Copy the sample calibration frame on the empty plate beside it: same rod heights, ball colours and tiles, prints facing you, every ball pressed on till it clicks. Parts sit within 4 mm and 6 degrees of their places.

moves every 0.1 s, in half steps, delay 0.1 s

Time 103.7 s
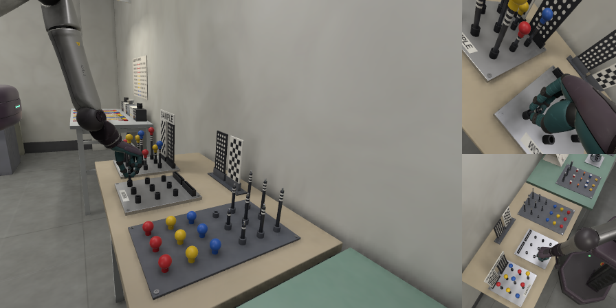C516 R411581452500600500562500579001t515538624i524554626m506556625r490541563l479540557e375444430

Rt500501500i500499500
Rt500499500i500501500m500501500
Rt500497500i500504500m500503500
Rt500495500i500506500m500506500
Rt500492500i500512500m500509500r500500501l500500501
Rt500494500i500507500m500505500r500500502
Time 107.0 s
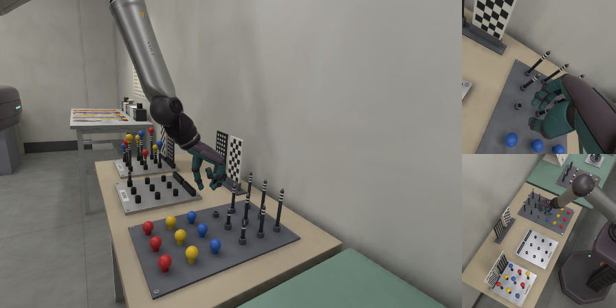C516 R491567404500600500595500532018t515530625i524563626m506564625r490540566l478539559e430435396

R580518449500524500500
R550524466500518500500
R526522481
R510516492
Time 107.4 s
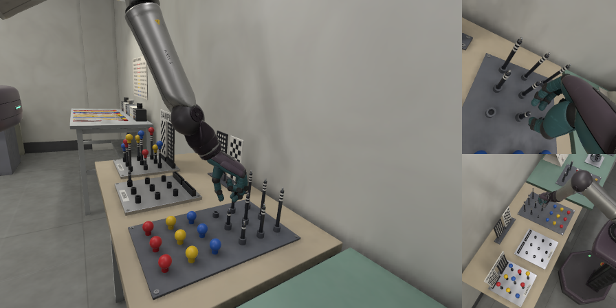C516 R501571397499600500598501521018t515530625i524563626m506564625r490540566l478539559e436440393

hold
hold
hold
hold
R498526499
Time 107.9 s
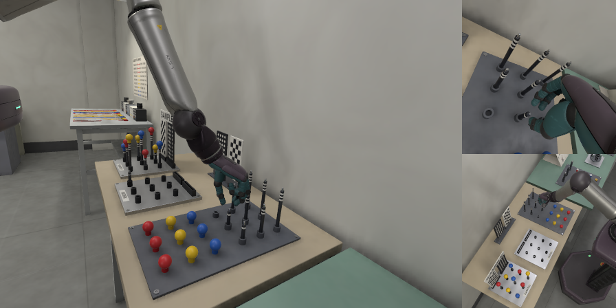C516 R502572397500600500598500521018t515530625i524563626m506564625r490540566l478539559e437441393

R498550499t500501500i500499500
R498560499t501506499i499497499m500498499r500500499
R498548499t500502500i500498500m500498500r500500501
R498526499t500504499i500497499r500500499e503530518
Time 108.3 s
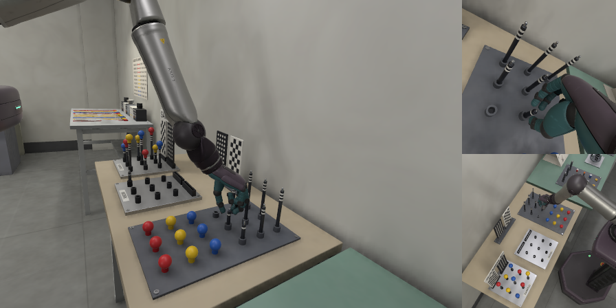C516 R502580397500600500598500521013t515533624i523561625m506562625r490540565l478539559e439449396

R497512498t500499500i501500500r500500501e498516515
Rt500499500e496506510
Rt500503500i500496500m500495500
hold
